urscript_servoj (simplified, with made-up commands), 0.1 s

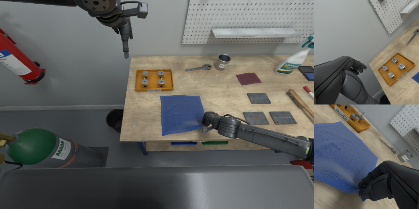R joints 19 69 -66 124 8 -54 76, 374 -263 50, -3 0 -100, 100 1 -3, 1, tips 12 30 106, 21 42 106, 5 44 106, -8 34 53, -17 33 47. L joints 134 34 -115 116 85 -69 82, 492 86 432, 0 0 -100, -100 0 0, 81, tips 13 10 103, 18 -89 104, 3 -90 105, -11 -90 102, -24 -88 86. Torso joints 899. Camera 121 -3 674, 51 -1 -86, -2 -100 0
right: servoj([0.3370, 1.2119, -1.1522, 2.1627, 0.1439, -0.9379, 1.3319])
right: rq_move(252)
right: set_thumb([0.012, 0.030, 0.106])
right: set_index([0.021, 0.042, 0.106])
right: set_middle([0.005, 0.044, 0.106])
right: set_ring([-0.008, 0.034, 0.053])
right: set_little([-0.017, 0.033, 0.047])
left: servoj([2.3322, 0.6018, -2.0074, 2.0320, 1.4894, -1.1984, 1.4254])
left: rq_move(0)
left: set_thumb([0.013, 0.010, 0.103])
left: set_index([0.018, -0.089, 0.104])
left: set_middle([0.003, -0.090, 0.105])
left: set_ring([-0.011, -0.090, 0.102])
left: set_little([-0.024, -0.088, 0.086])
set_torso([0.899])

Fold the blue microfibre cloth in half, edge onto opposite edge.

right: servoj([0.4642, 1.2026, -1.1242, 2.1581, 0.3892, -1.0118, 1.1774])
right: rq_move(255)
right: set_thumb([0.014, 0.047, 0.100])
right: set_index([0.018, 0.034, 0.103])
right: set_middle([0.005, 0.038, 0.103])
right: set_ring([-0.008, 0.034, 0.051])
right: set_little([-0.017, 0.033, 0.045])
